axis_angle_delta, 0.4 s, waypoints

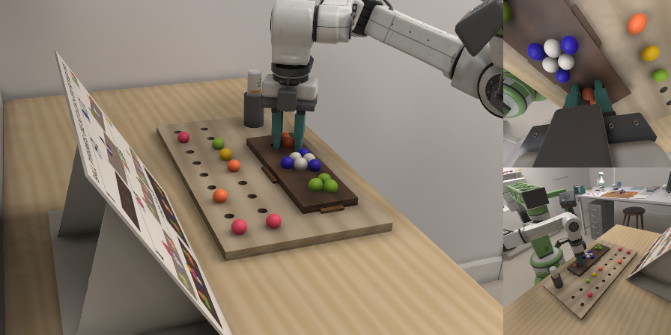R 769 28 43, 0 0 -100, 96 -29 0, 29. Camera 954 1120 532, -10 -89 -44, -99 10 1

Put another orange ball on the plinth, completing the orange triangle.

position: 0.0 0.0 0.7; rotation: 0.33 0.93 -0.15 0.3; gripper: 3.5
